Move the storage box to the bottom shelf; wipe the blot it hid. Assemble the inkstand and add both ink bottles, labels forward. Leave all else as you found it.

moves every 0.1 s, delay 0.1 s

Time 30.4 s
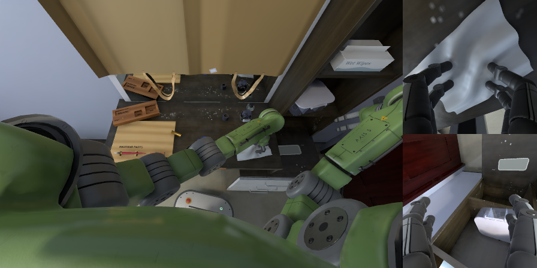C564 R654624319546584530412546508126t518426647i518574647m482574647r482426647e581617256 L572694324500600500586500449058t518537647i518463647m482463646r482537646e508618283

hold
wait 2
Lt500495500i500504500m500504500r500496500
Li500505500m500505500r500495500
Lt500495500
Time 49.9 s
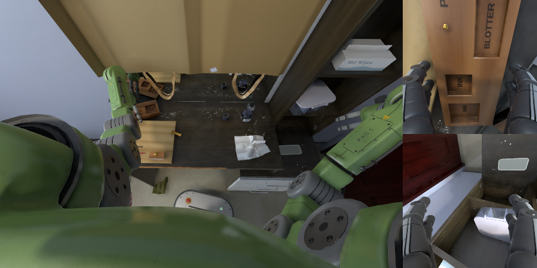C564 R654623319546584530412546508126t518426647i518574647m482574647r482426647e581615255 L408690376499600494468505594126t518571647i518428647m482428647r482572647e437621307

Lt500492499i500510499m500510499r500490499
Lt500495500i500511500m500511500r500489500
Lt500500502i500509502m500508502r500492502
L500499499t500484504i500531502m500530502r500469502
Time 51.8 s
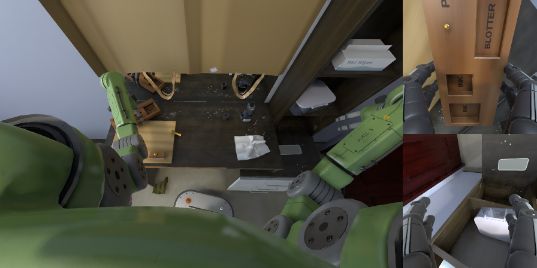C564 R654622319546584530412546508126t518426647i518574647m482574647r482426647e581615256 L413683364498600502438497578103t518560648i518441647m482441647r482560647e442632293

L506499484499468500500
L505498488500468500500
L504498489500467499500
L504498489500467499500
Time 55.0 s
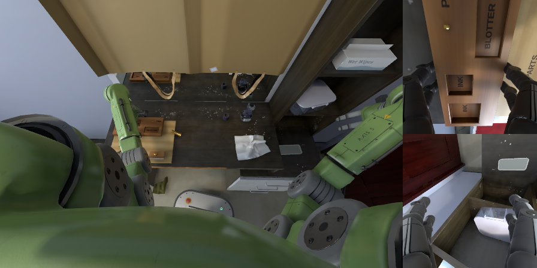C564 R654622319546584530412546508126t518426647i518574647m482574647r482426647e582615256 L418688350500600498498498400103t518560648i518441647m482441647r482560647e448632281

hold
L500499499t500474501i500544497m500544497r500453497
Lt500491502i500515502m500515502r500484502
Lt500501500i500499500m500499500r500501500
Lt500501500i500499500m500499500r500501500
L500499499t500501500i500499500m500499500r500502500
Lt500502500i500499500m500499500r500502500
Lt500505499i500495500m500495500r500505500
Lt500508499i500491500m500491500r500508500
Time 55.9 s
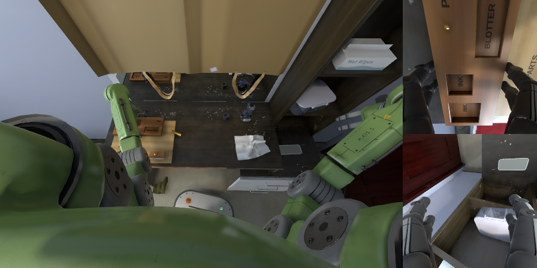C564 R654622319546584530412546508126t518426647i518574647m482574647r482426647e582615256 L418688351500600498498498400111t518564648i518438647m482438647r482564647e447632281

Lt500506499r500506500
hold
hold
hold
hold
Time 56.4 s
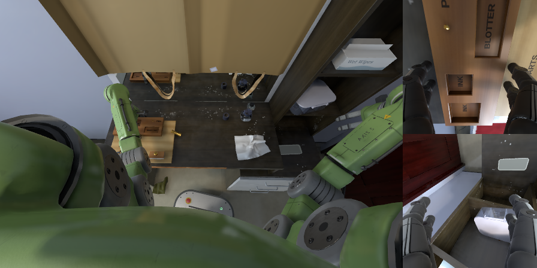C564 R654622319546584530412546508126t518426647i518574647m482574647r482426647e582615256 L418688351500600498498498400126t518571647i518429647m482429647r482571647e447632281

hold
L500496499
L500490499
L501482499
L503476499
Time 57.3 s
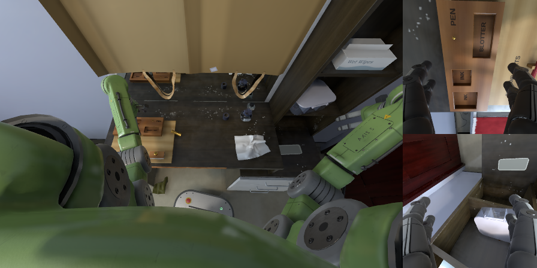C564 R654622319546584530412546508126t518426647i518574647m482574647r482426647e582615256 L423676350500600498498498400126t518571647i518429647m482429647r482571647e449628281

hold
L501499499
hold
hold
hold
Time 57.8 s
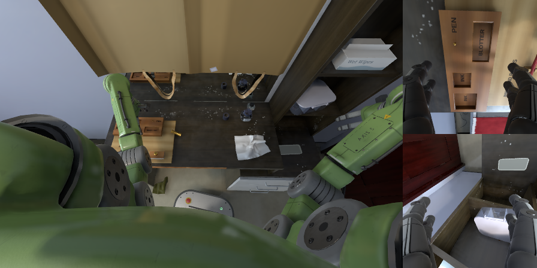C564 R654622319546584530412546508126t518426647i518574647m482574647r482426647e582615256 L425675350500600498498498400126t518571647i518429647m482429647r482571647e449627280

hold
hold
L499500499
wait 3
B498496503
B494486513
B489471527
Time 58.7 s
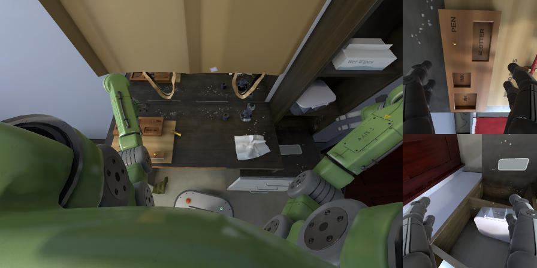C564 R654622319546584530412546508126t518426647i518574647m482574647r482426647e582615255 L425675350500600498498498400126t518571647i518429647m482429647r482571647e450627280

B484458539
B481450545
L504496497 B481448546
B482452543
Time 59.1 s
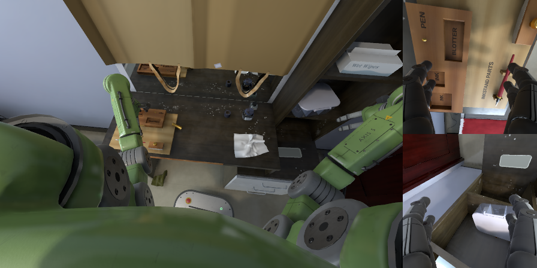C564 R655622318546584530412546508126t518426647i518574647m482574647r482426647e583615255 L425675350500600498498498400126t518571647i518429647m482429647r482571647e451627279

B486463534
B491477522
hold
hold
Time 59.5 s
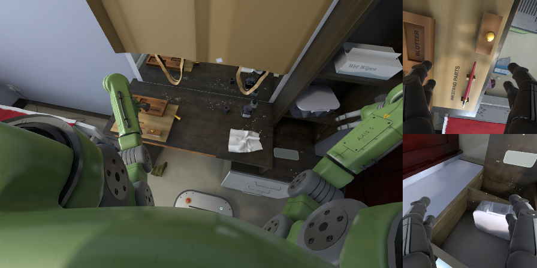C564 R653622320546584530411545508126t518426647i518574647m482574647r482426647e579615258 L423674351500600498498498400126t518571647i518429647m482429647r482571647e447628282

hold
hold
hold
hold
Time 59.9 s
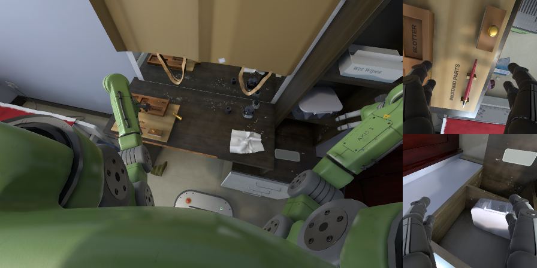C564 R654622319546584530412546508126t518426647i518574647m482574647r482426647e583615255 L425675350501600498498498400126t518571647i518429647m482429647r482571647e451627280

hold
hold
hold
hold
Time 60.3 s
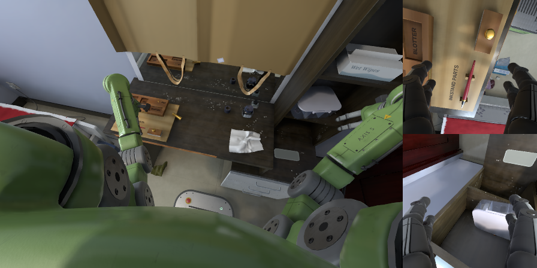C564 R654622319546584530411546508126t518426647i518574647m482574647r482426647e581615256 L424675351500600498498498400126t518571647i518429647m482429647r482571647e449627281

L505500501501502501500t500496500i500503500m500503500r500496500
L513499503501504503500t500490500i500509500m500508500r500491500
L526499508502508505500t500488500i500511500m500511500r500488500
L537499513503512507500t500491500i500510500m500510500r500489500
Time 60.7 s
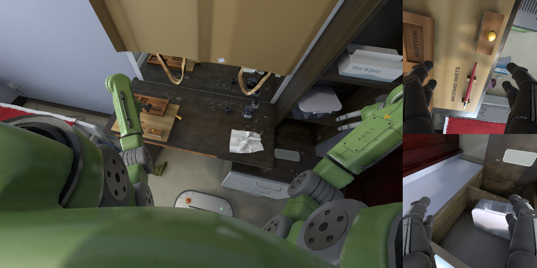C564 R654622319546584530412546508126t518426647i518574647m482574647r482426647e582615256 L427675351498600499495498400118t518567647i518433647m482433647r482567647e451628280

L547500516504516509500t500494500i500510500m500510500r500489500
L553500519504518511500t500496500i500510500m500510500r500489500
L555500520504519511500t500495500i500510500m500510500r500489500
L554500519504519510500t500494500i500510500m500510500r500489500
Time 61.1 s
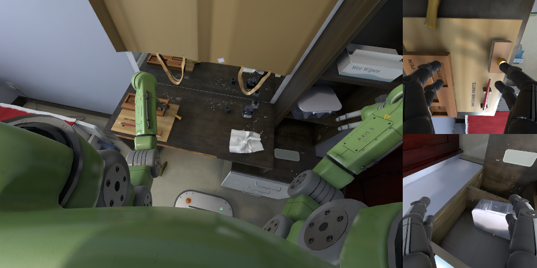C564 R654622319546584530412546508126t518426647i518574647m482574647r482426647e582615256 L445675358485599505474501403095t518556647i518446647m482446647r482553647e458630280

L549501516504517509500t500493500i500511500m500510500r500489500
L542500514504514508500t500492500i500511500m500510500r500488500
L529499510503510505500t500492500i500511500m500511500r500488500
L517499506502506503500t500492500i500512500m500511500r500488500
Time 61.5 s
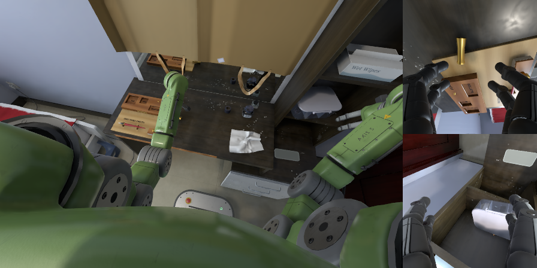C564 R654622319546584530412546508126t518426647i518574647m482574647r482426647e581615256 L468675367472595516449500414071t518547647i518460647m482459647r482538647e467630283

L507500502501503501500t500492500i500512500m500512500r500489500
Lt500490500i500507500m500511500r500494500
Lt500488500i500506500m500506500r500495500
Lt500488500i500504500m500505500
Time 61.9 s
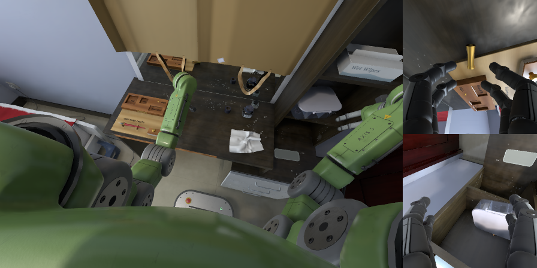C564 R654622319546584530412546508126t518426647i518574647m482574647r482426647e581615256 L471675368471594518446500416051t518538647i518471647m482470647r482527647e468630284

Lt500495499i500510498m500510498r500491498
Lt500486496i500524492m500524492r500477492
L500502499t500497499i500503499m500503499r500498499
L500506499501499501500t500499501i500493502m500493502r500507502
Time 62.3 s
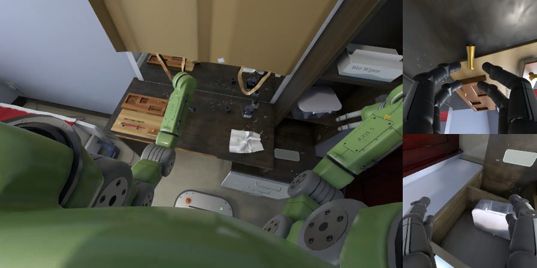C564 R654622319546584530412546508126t518426647i518574647m482574647r482426647e581615256 L471675368472594518446500416020t518522645i518486643m482487644r482513643e468631284

L500512498501498502500t500504502i500487504m500487504
L500519498502497502500
L499523498502498502500m500497500
L499524499501499501500i500499500
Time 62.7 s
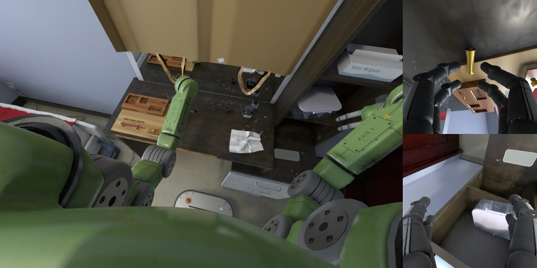C564 R654622319546584530412546508126t518426647i518574647m482574647r482426647e581615256 L471680368469593519448500415033t518525647i518476647m482476647r482524647e469632283

L499520499r500501500
L499515499
L499509499
hold
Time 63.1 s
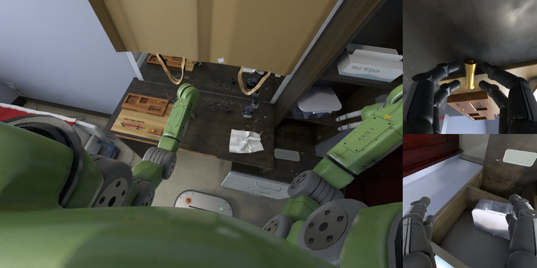C564 R654622319546584530412546508126t518426647i518574647m482574647r482426647e581615256 L471689368468593519449500414034t518525647i518475647m482475647r482525647e469634282

hold
Lt500497500i500503500m500503500r500497500
Lt500495500i500505500m500505500r500495500
Lt500495500m500505500r500495500
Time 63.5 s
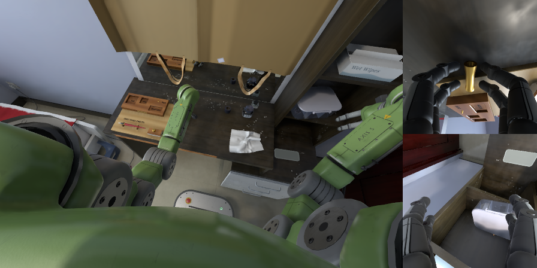C564 R654622319546584530412546508126t518426647i518574647m482574647r482426647e581615256 L471690368468593519449500414031t518523647i518476647m482476647r482524647e468634282

Lt500495500i500505500m500505500r500495500
Lt500495500i500505500m500505500r500495500
Lt500495500i500505500m500505500r500495500
Lt500495500i500505500m500505500r500495500
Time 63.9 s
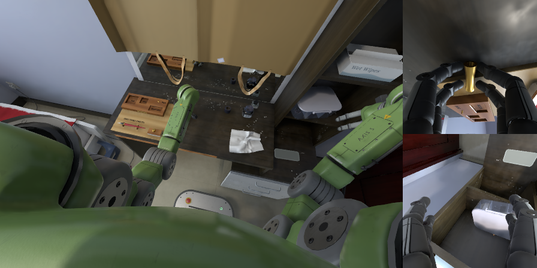C564 R654622319546584530412546508126t518426647i518574647m482574647r482426647e581615256 L471690368468593519449500414019t518517647i518482646m482482647r482518647e468634282

Lt500495500i500505500m500505500r500495500
Lt500501500i500500499m500505500r500495500
Lt500498499i500502499m500501499r500499499
Lt500486494i500520492m500518492r500481492
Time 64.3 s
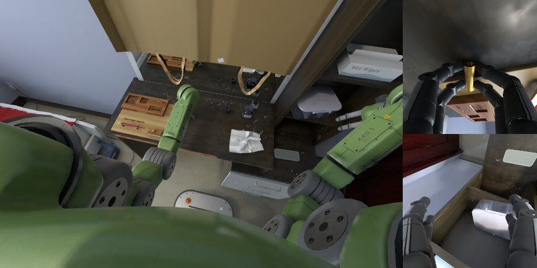C564 R654622319546584530411546508126t518426647i518574647m482574647r482426647e581615256 L471690368468593519449500414017t518516647i518483647m482486647r482514647e468634282

Lt500473486i500536480m500534479r500466479
L499499499t500466479i500546468m500544468r500456468
L499494499i500545469
L499488499500499500500i500545469m500540472r500461472
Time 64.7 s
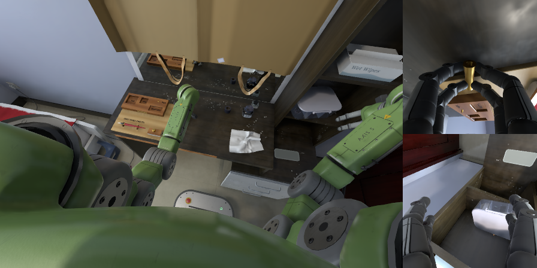C564 R654622319546584530412546508126t518426647i518574647m482574647r482426647e581615256 L471689368468593519449500414012t518513646i518485646m482490645r482510645e468634282

L497474502501497496500
L493466503501495491500
L487472506503491483500e488496504
L481484508504487475500e482498503
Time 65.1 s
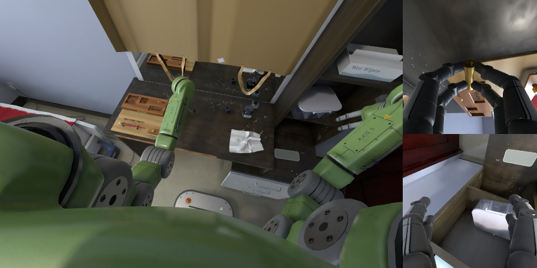C564 R654622319546584530411546508126t518426647i518574647m482574647r482426647e581615256 L469679369476595519454506412012t518513646i518485646m482490645r482510645e467632282

L478490510504485472500e479498503
L477491511504485471500e478497503
L478493510504485471500e478499502
L479492510504485471500
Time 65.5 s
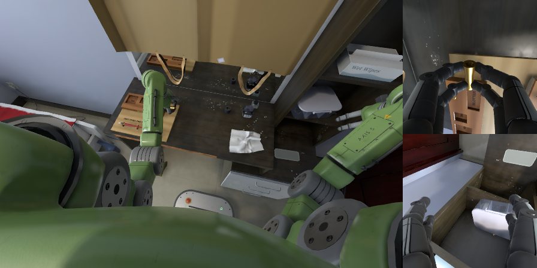C564 R654622319546584530411546508126t518426647i518574647m482574647r482426647e582615256 L461675373511597524481525405012t518513646i518485646m482490645r482510645e459631283

L479492509504485471500
L479492509505485471500
L479493509505485471500
L479494509504485472500
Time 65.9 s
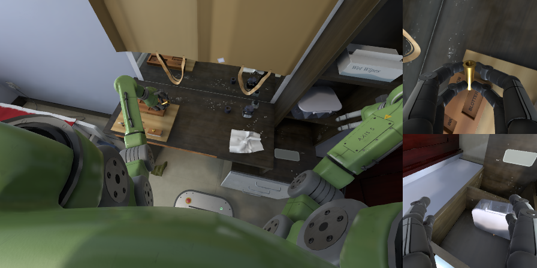C564 R654622319546584530411546508126t518426647i518574647m482574647r482426647e582615256 L453672378544582536515532407012t518513646i518485646m482490645r482510645e450631283

L480494509504485472500
L481494508505485471500
L481494508505485471500
L481494508505485472500
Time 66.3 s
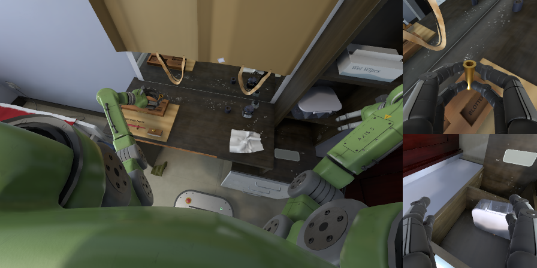C564 R654622319546584530412546508126t518426647i518574647m482574647r482426647e582615256 L446668383564556552548524416012t518513646i518485646m482490645r482510645e443631282

L482493509504485472500
L484496509504485473500
L490506509503489480500
L498516508502493488500
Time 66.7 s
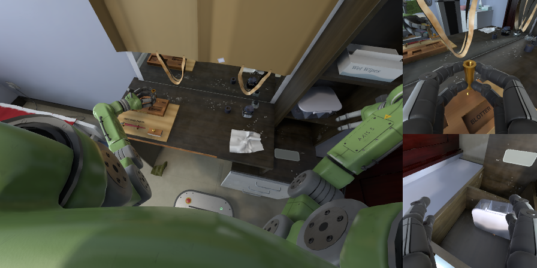C564 R654622319546584530412546508126t518426647i518574647m482574647r482426647e582615256 L438666388568526569571505429012t518513646i518485646m482490645r482510645e439633282

L503517507
L504514504
L503507501500500500500
Li500545468m500539473r500461473
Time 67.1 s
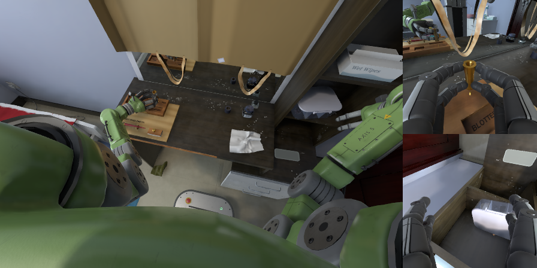C564 R654622319546584530412546508126t518426647i518574647m482574647r482426647e582615256 L439673390567520572573500432012t518513646i518485646m482490645r482510645e437633285

hold
hold
hold
hold
L500502499499500502500
